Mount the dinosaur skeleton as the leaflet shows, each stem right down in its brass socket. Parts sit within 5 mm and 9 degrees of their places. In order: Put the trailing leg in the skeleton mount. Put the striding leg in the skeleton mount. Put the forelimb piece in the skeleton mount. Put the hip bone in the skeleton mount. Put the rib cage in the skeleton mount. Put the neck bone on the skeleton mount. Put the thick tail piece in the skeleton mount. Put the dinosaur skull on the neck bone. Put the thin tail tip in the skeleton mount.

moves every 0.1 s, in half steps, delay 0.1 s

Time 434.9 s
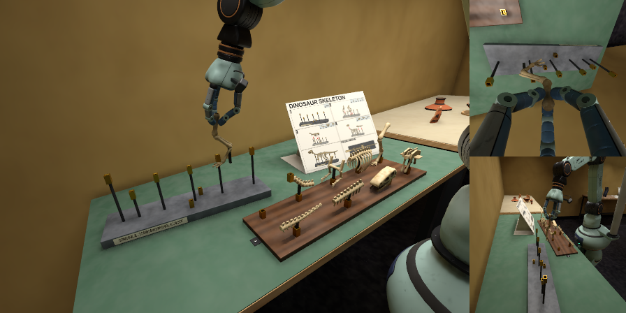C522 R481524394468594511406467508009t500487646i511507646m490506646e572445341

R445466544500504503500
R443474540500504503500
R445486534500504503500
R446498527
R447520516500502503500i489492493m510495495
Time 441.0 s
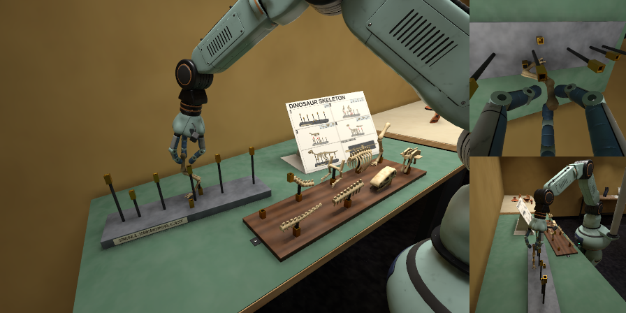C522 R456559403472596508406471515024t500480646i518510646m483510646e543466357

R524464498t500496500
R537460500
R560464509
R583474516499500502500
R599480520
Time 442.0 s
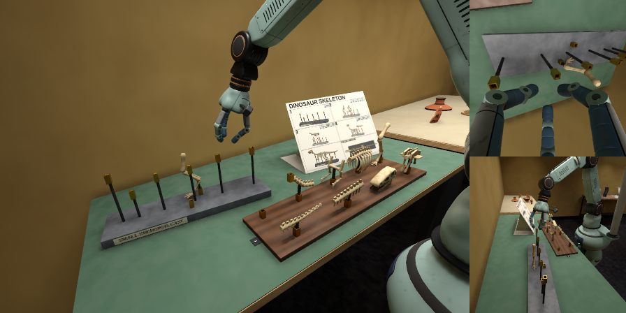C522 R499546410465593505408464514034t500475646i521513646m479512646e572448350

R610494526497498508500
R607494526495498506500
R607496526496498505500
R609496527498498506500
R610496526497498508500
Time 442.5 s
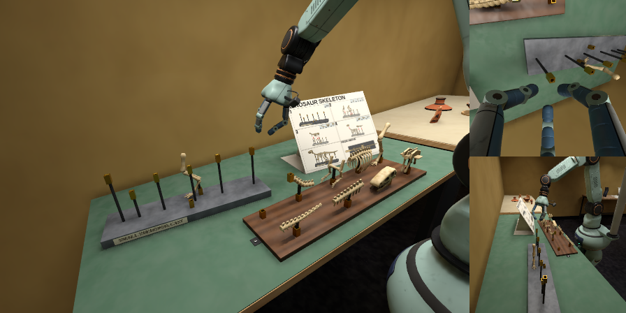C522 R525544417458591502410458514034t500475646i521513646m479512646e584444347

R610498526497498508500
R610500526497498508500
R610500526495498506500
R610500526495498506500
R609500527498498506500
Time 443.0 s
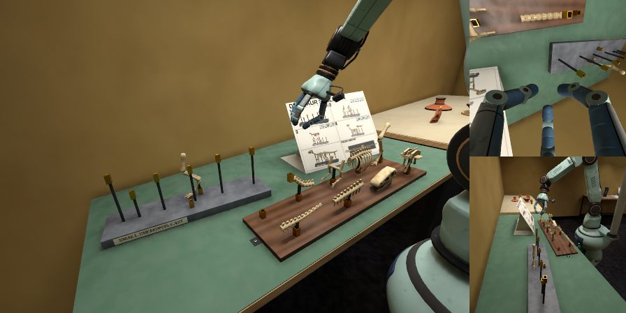C522 R558543424449586498415450514034t500475646i521513646m479512646e590445351

R609502527498496506500
R609502527495496506500
R607504526495498506500
R607506526497498508500
R608504524497498508500
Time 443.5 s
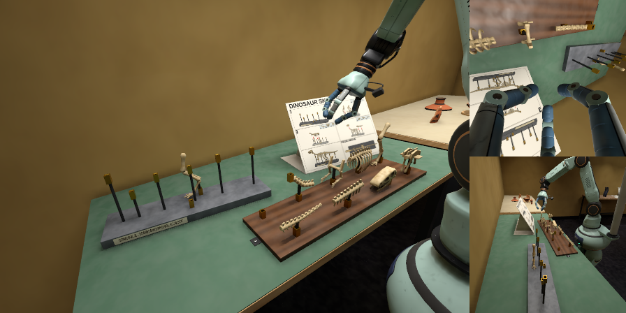C522 R584543431443582495418444513034t500475646i521513646m479512646e601450363

R610506526497498508500
R607508526497498508500
R609508527497498508500
R607508526497498508500
R604512526497498508500
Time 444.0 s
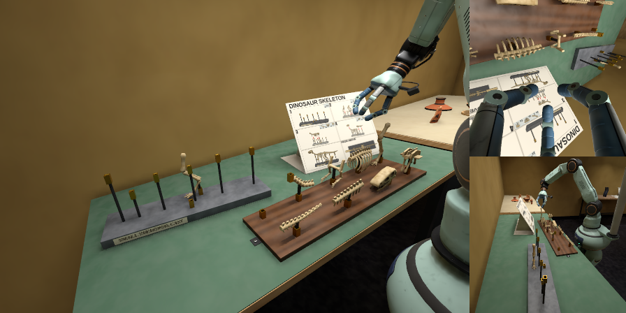C522 R617544439436576491423437513034t500475646i521513646m479512646e618462376

R600514526498498506500
R595516522499500504500
R584518521
R570520519499500502500
R554522514
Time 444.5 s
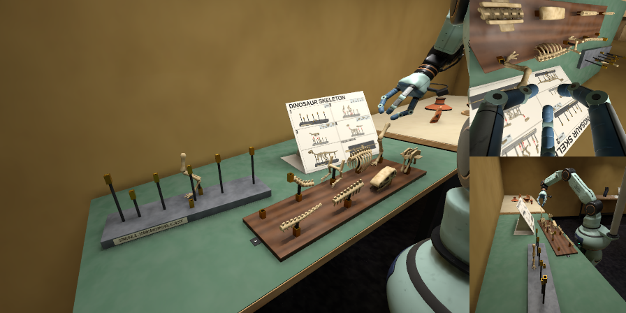C522 R639548445433574490425435513034t500475646i521513646m479512646e634478384

R539526511
R520528507
R502524501
R494514501
hold
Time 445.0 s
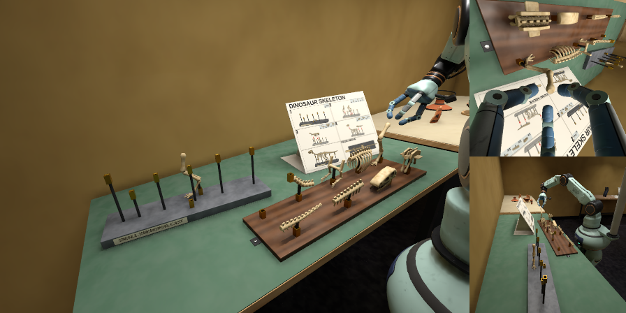C522 R646554447433573489426434514034t500475646i521513646m479512646e638484387

hold
hold
R498500499
R496502499
R488506499499498502500
R481510499
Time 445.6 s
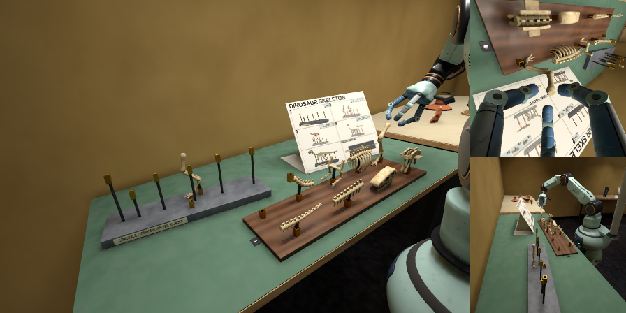C522 R645555447433573489426434513034t500475646i521513646m479512646e638484387

R477516498
R474518496
R474520496
R477520498
R486516499
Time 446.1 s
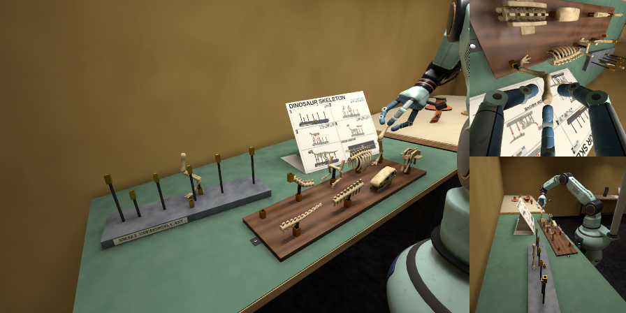C522 R638560446433573488426434513034t500475646i521513646m479512646e634482387

R491510499
R494506498
hold
hold
R500500500t500504500i496498500m504498500
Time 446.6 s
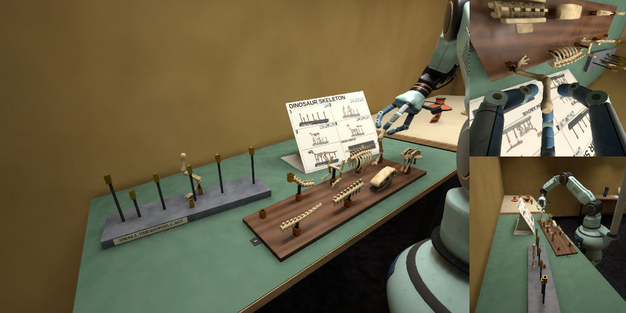C522 R637562445433573489426434513034t500475646i521513646m479512646e634481388

hold
Rt500504500i496498500m504498500
Rt500504500i496497500m504498500
Rt500504500i496497500m504498500
Rt500504500i496497500m504498500
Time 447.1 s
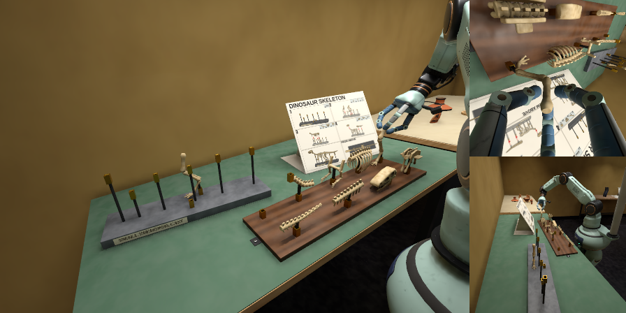C522 R637562445433573489426434513019t500482646i515509646m485509646e634481387

Rt500504500i496498500m504497500
Rt500504500i496498500m504497500
Rt500505500i496498500m504497500
Rt500499500i496497500m504497500
Rt500502499i498499499m502499499
Rt500506497i494496496m507496496
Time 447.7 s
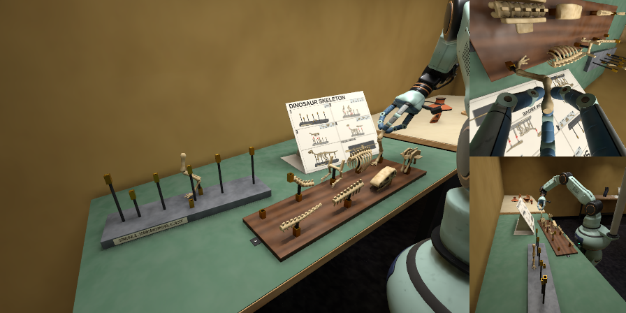C522 R637562445433573489426434513009t500486646i510506646m490506646e634481387

Rt500510495i490494493m511494493
Rt500511495i488493493m512493493
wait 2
R500492500
R500482500
R500472500
R500468500
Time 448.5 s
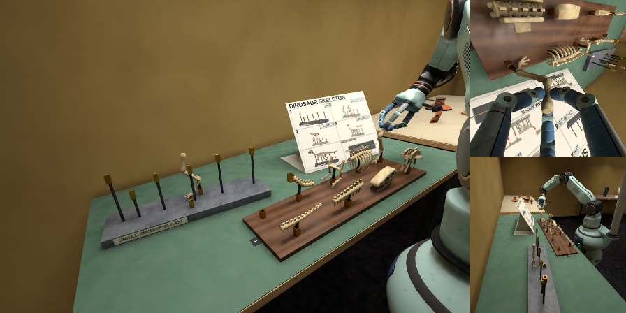C522 R637557445433573489426434513009t500486646i510506646m490506646e633480387

R500462500
R497452498
R490438493
R482426484
R464424469499500502500
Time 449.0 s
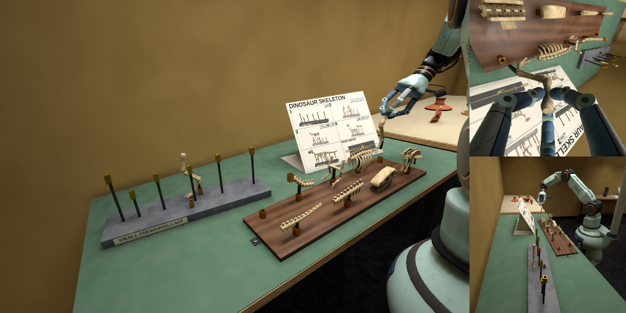C522 R633542443433573489426434513009t500487646i510506646m490506646e630473382

R446428456
R433442449
R424454448499502502500
R417466447
R411474445499502502500
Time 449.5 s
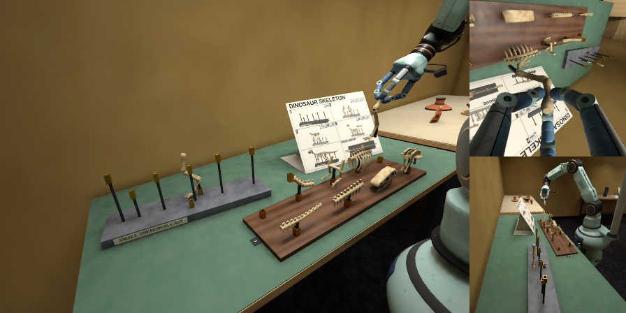C522 R616529430432573490427434515009t500487646i510506646m490506646e615455367

R406482449
R402488451500502500500
R401492455
R400496457499502502500i490492493
R398498460499502502500
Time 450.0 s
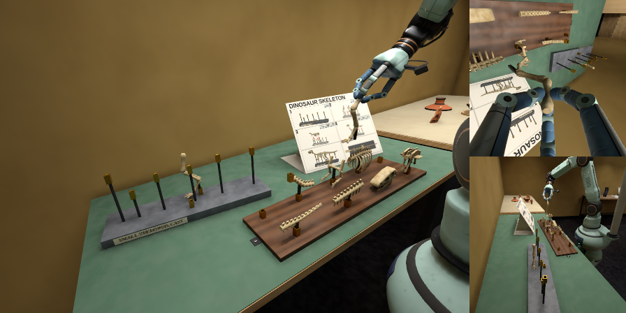C522 R587526416432572491427433517009t500486646i510506646m490506646e601445351

R398500463499502502500
R396502466499502502500
R395504468500502500500
R396506469500504500500
R395506471
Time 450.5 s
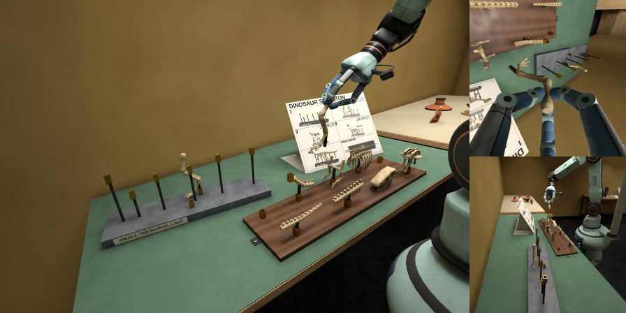C522 R559527407432573493428434519009t500486646i511506646m490506646e592441337

R394508472500502503500
R394508475500502503500
R393510477499504502500i490493494m510492493
R393510477
R392512478500504503500
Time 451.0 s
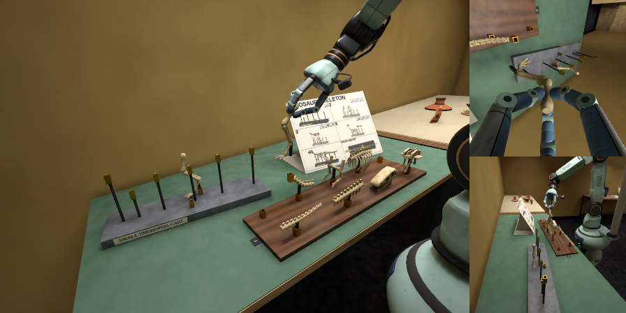C522 R530530400431572494428433520009t500486647i511506646m490505646e590440331

R392512478
R394514480500502503500
R393516481500502503500
R393518481499504502500
R393518481
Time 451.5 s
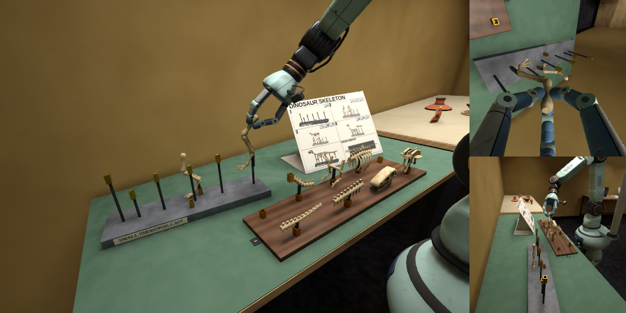C522 R501534394431572495429433523009t500486647i511506646m490505646e586441336

R394520482500502503500
R393522484
R393524484502502501500
R395528485502504501500
R402532485
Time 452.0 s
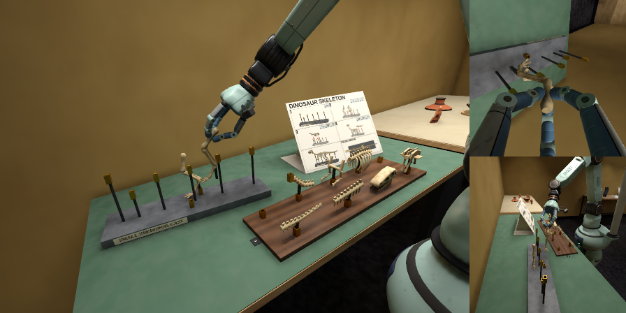C522 R476540390430572497430433523009t500486647i511506646m490505646e573446345

R413534486
R431536489
R450536494
R472534497
R487528498
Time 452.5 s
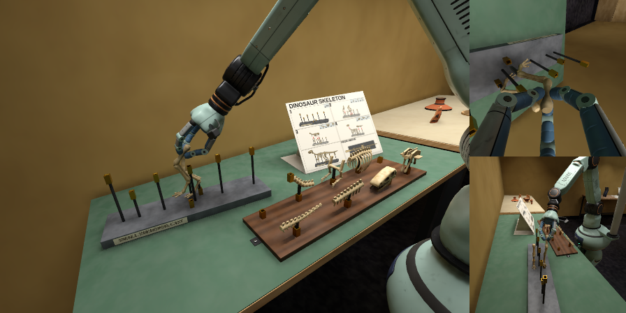C522 R460550387430571497430433524009t500486647i511506646m490505646e561452350

R496514499
hold
hold
R502500501
R504502498500494500500
R506504495500488500500m509493494
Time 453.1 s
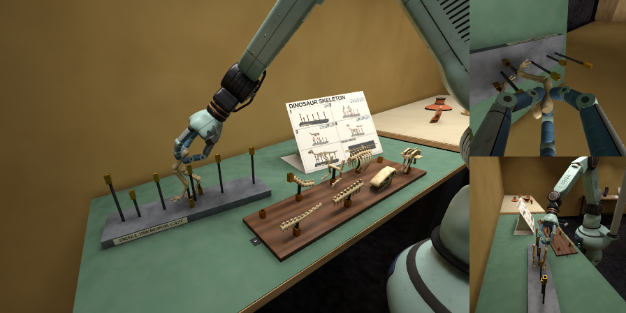C522 R459551387430571497430432523009t500486647i511506646m490505646e559453351

R504506495500490500500
R500508497
R498510499
R501510498
R500508500498500499500
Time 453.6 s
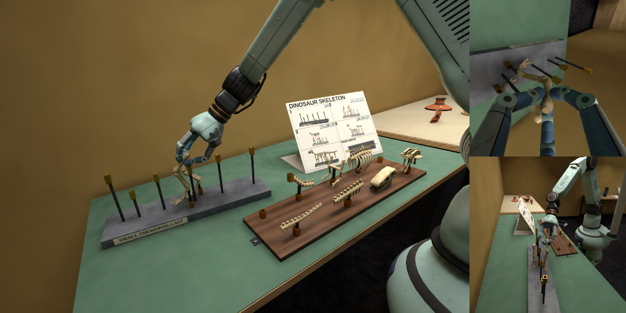C522 R460554386430571493429432519009t500486647i511506646m490505646e559454352

R498506503497500498500
R495508506497500498500
R495508506495500496500
R495508504
R495510504498500496500
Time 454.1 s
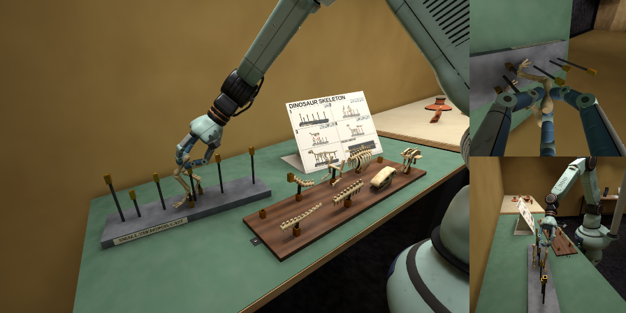C522 R459556387432573491427435521009t500486647i511506646m490505646e557456354

R496510505498500496500
R498510503497500498500
R498510503
R499508502t500511494i491492494
R500506500
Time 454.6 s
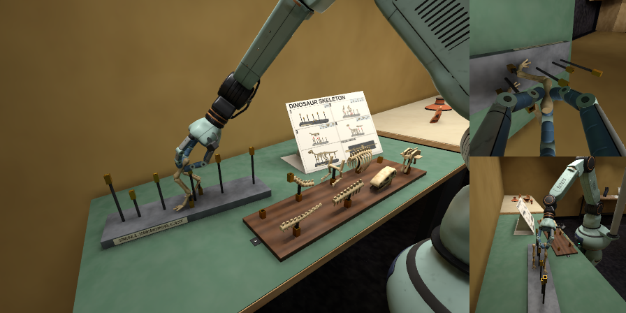C522 R458558388434574490426437522009t500486647i511506646m490505646e555458356

R500504500
R500506500
hold
R500500500
hold
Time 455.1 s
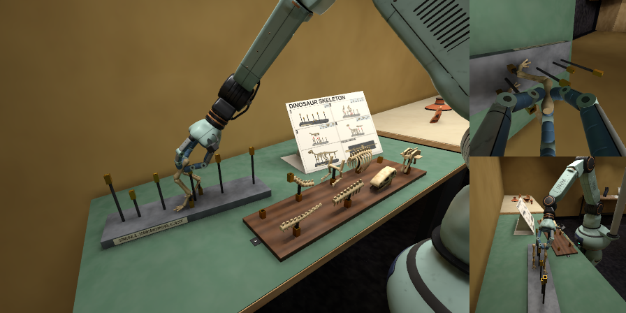C522 R458559388433574490426436523009t500487646i511506646m490506646e555458356

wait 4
Rt500507497i493494496m506495497
Rt500502499i498498499m502498499
Rt500499500i501501500m499501500
Rt500497500i503502500m497502500
Rt500495500i505503500m495503500
Rt500494500i506503500m493503500
Rt500496500
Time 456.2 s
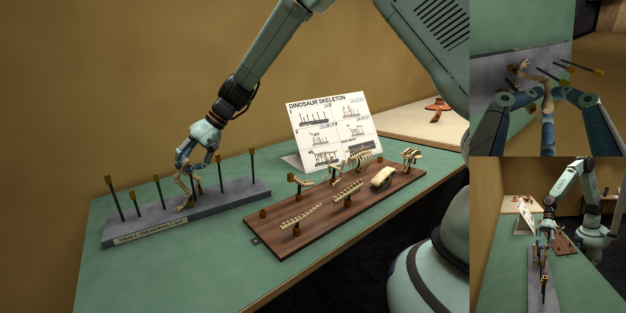C522 R458559388433574490426437523018t500482646i515509646m486508646e555458356

hold
hold
hold
R507492500
R514484501
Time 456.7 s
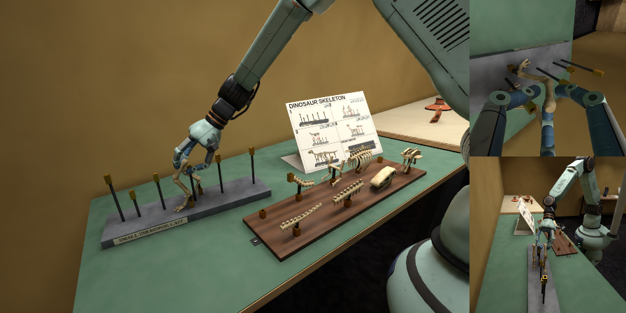C522 R459558388433574490426437522026t500479646i518510646m482510646e555457355

R523476502
R526468502498500499500
R524458500
R519450501
R514450501
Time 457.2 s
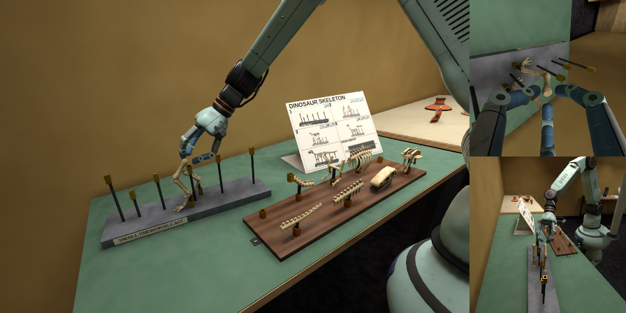C522 R465547388434574489426437523026t500479646i518510646m482510646e562452352

R512454501
R509464501
R504474501
R503488500
hold
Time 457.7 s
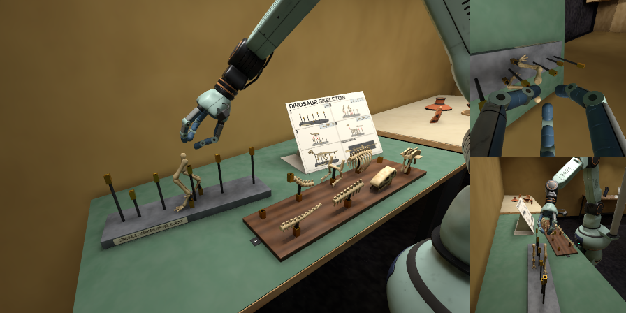C522 R467540389434574489426437523026t500479646i518510646m482510646e566449349

R500500500
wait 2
B501503500
B502509500
B503516501
B504522501
B505527501
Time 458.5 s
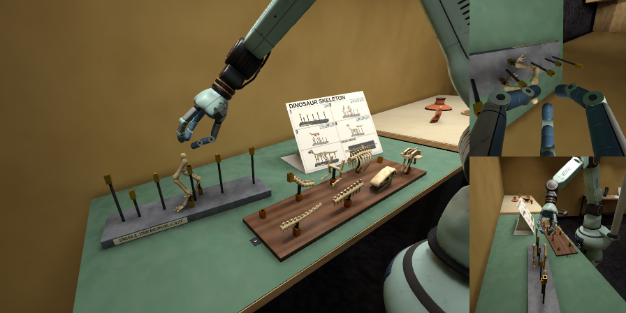C522 R461540386434574489426437523026t500479646i518510646m482510646e561449347

B506531501
B507533502
B507534502
B507534501
B507533501
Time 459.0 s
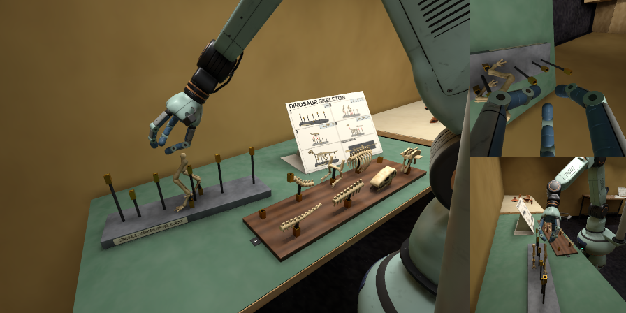C522 R445540381434574489425437522026t500479646i518510646m482510646e543449341

B506531501
B505527502
B505522501
B504516501
B502510500
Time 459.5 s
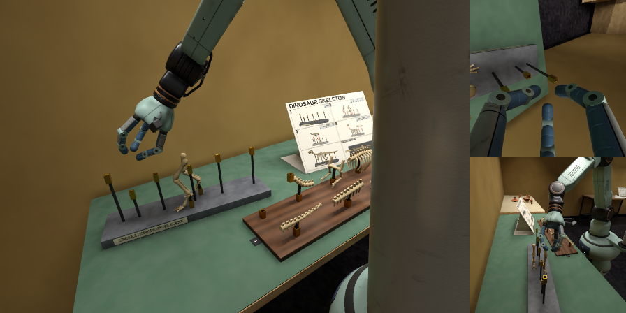C522 R430540375434574488425437522026t500479646i518510646m482510646e530449336

hold
hold
hold
hold
hold
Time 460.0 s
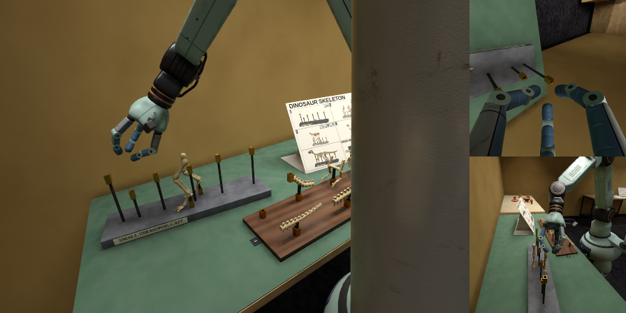C522 R429540375434574488425437522026t500479646i518510646m482510646e529449336

hold
hold
R502498501t500498500i502501500m498501500
R504488501t500497500i502502500m498502500
R512480501
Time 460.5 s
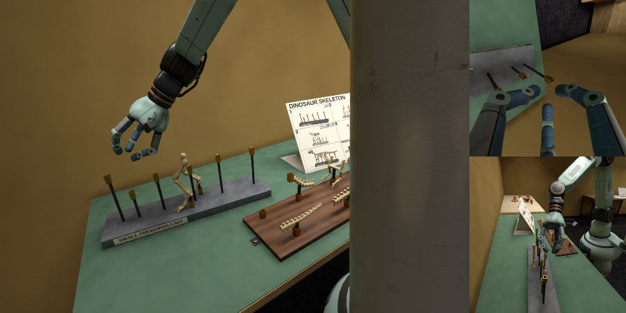C522 R430539375434574488425437522029t500478646i520511646m481511646e530449336

R531480505500502500500
R552488510498504499500
R574494514497506498500
R589502518497510498500
R599506520495516496500
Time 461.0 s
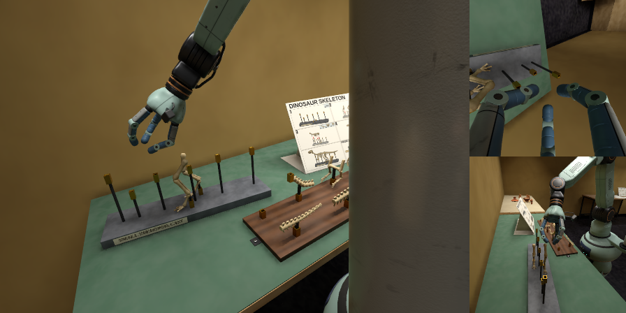C522 R445536378434574491426438527031t500476646i520512646m480512646e539445331

R605510519492522494500
R607514519490528493500
R606516520491530491500
R608518522490532490500
R606520520490532490500
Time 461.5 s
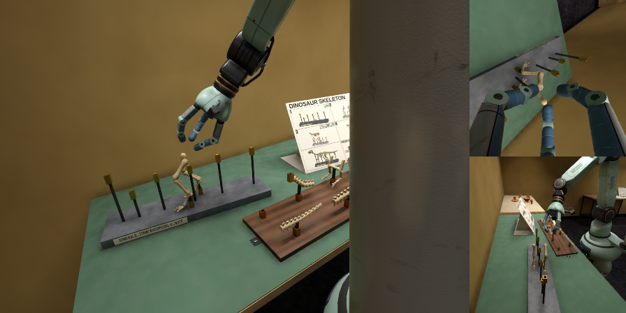C522 R474540384437577501433445550032t500476646i520512646m480512646e550441323

R606520520490532490500
R609520520489532492500
R608522522489532492500
R608524522490532490500
R608526522490532490500
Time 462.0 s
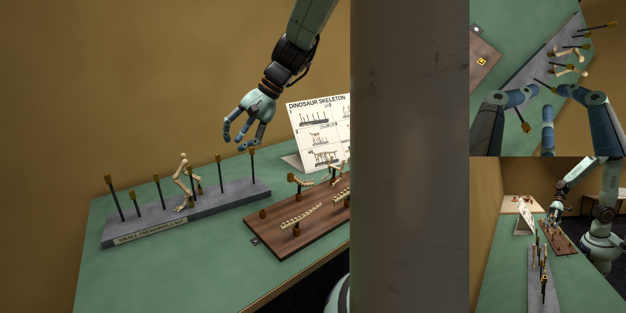C522 R503545390444582511448455572032t500476646i520512646m480512646e553440317

R608526522490532490500
R605526522490532490500
R605526522490532490500
R607528523490534490500
R607528523490532490500
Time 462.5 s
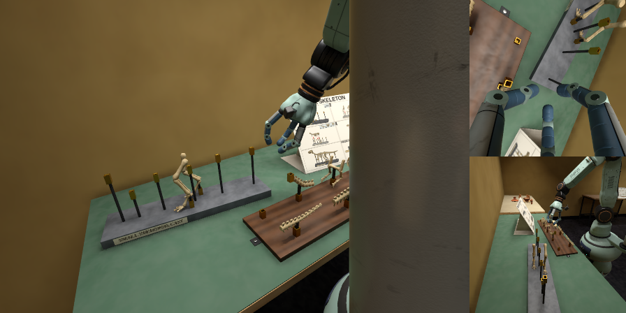C522 R532552396454587518470465589032t500476646i520512646m480512646e554440320

R607528523489532492500
R607530523489532492500
R604534524491530491500
R602536523491526491500
R595534522493520493500
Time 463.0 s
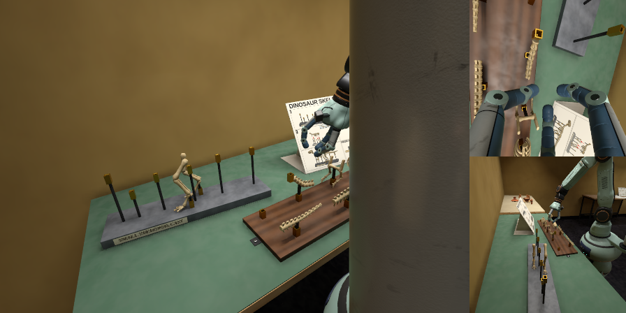C522 R560561402464591521493475597032t500476646i520512646m480512646e559443332

R585534522496516495500
R570534519498510496500
R555532516498506496500
R535530513
R516524509
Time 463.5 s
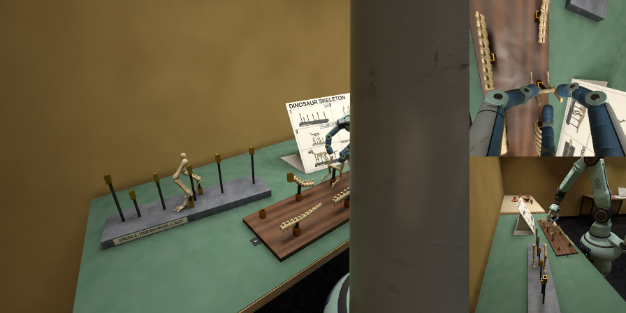C522 R577569407468592521501478598032t500476646i520512646m480512646e567447344

R505514504
hold
hold
R498514503
R494528508
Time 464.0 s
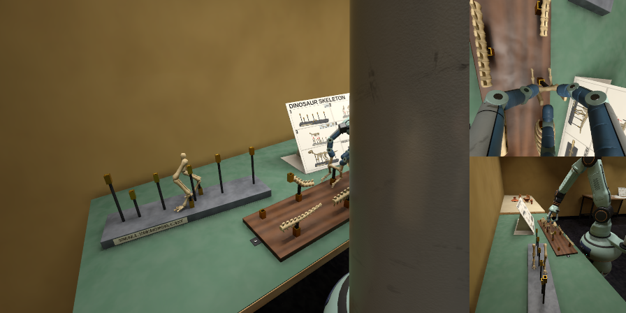C522 R578573408469593521501478598032t500476646i520512646m480512646e568448346

R491530509
R494526508
R495524506502500501500
R495520506
R495518504
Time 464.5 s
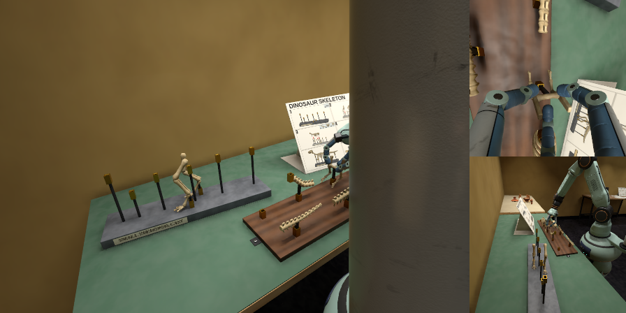C522 R576580410468592522501477597032t500476646i520512646m480512646e570452352

R495514504
R496510502
R499506502
hold
hold
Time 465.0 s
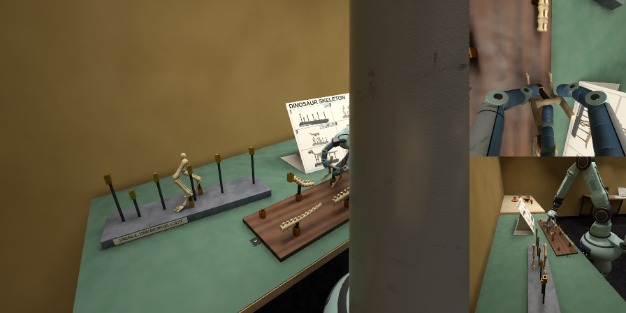C522 R576582410468592522501477597032t500476646i520512646m480512646e570453354

Rt500504500i497498500m503498500
hold
Rt500504500i497498500m503498500
Rt500504500i496498500m503498500
Rt500504500i496498500m503498500
Rt500504500i496497500m503498500
